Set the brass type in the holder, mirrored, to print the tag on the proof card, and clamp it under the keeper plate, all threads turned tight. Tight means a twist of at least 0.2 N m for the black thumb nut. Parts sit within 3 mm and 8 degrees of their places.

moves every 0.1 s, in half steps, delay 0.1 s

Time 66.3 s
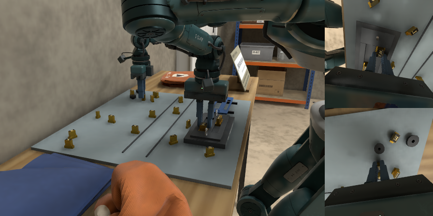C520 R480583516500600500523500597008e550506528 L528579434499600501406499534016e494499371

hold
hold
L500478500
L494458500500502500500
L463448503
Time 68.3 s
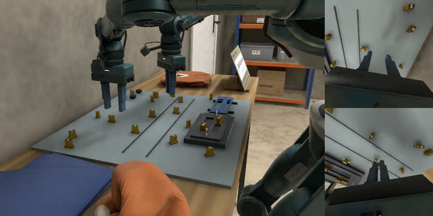C520 R508568476500600500452500588008e554495534 L465568440500600500410500544039e494495373

R581500391500446500500
R579500392500446500500e460496442
R580502394499444498500e458498432
R577504397499446498500
R567516411500454500500 L500500500
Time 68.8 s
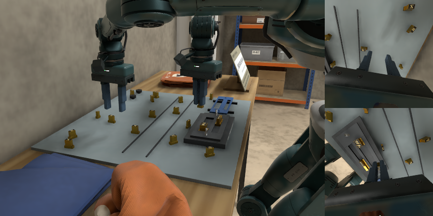C520 R529569448500600500416500554008e544495521 L465568440499600500410499544039e494495373

R553528429500466500500
R530536461499480498500
R510536486
R500524500
hold
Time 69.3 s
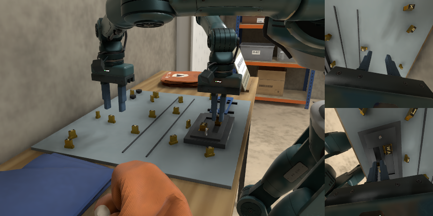C520 R538576436501600500406500535008e539500508 L465568440499600500410499544039e494495373

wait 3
R501500502
R500502504
R500504504
R499508503
R501510502
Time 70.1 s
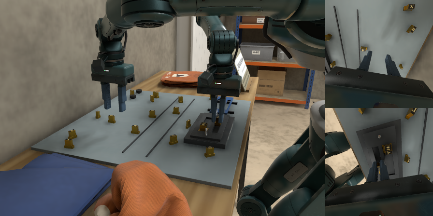C520 R538577437500600500406500535008e539501508 L465568440500600500410499544039e494495373

R500510500
R500510500
R500510500
R500510500
R500500500
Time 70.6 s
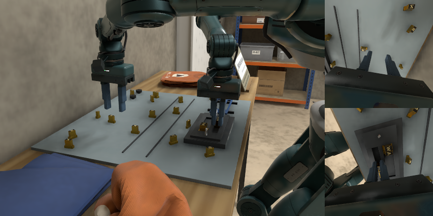C520 R538579437500600500406500535008e539502508 L465568440499600500410499544039e494495373

hold
hold
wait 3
R501500502
R501500504
hold
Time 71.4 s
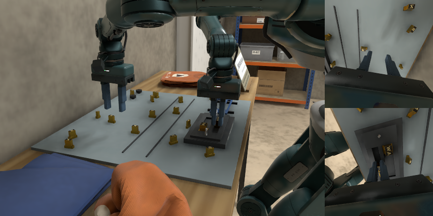C520 R538579437500600500406500535008e539502508 L465568440500600500410499544039e494495373

R501500502500502500509
hold
hold
hold
R500496500 L499500503
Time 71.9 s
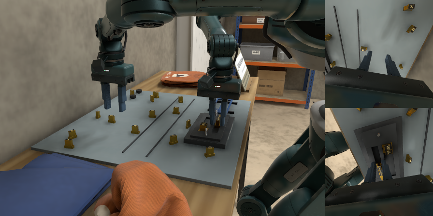C520 R538579437500600500407500536017e539502509 L465568440499600500410499544039e494495373

R500476500 L495500517
R500454504501502502500 L490500536
R497450527500518500500 L479504565
R493460556500540500523 L472510587
R488478594500568500500 L474524586
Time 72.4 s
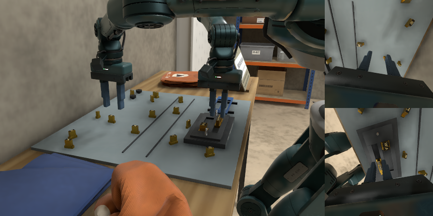C520 R538572439500600500408500540017e540497512 L463568446500600500410500544039e494497381

R485490621500588500500 L482536566
R486498635500598500500 L490538536
R485500638500600500500 L495530515
R485500638500600500500 L496518501
R484500636502600499500
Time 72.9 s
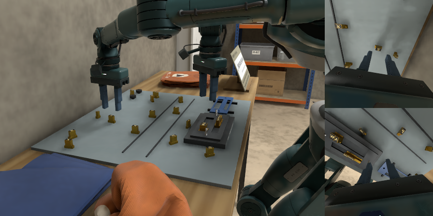C520 R535568469500600500461500592040e558495538 L459576461500600500410500544039e498504399

R485500627502592499500
R486500612500582500500
R490500583500560500500e556496530
R494500553500538500500e532494516
R496500525502518499500
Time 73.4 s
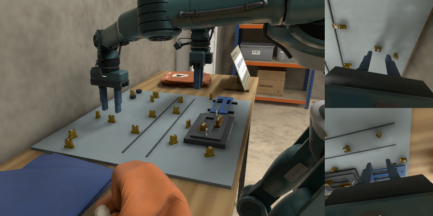C520 R532569500500600499536501593040e580495554 L459577461500600500410500544039e498504399

hold
hold
R500500500500500500500
L502500499500500500487
L503508497
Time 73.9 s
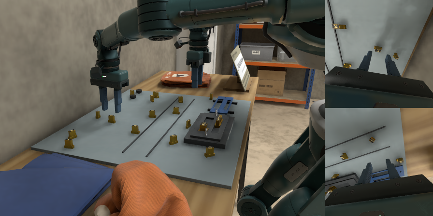C520 R531569503500600500543500590040e582494554 L459577460500600500410500544039e499504399

L506518493
L506524493
L502524495
L499520498
L500514500
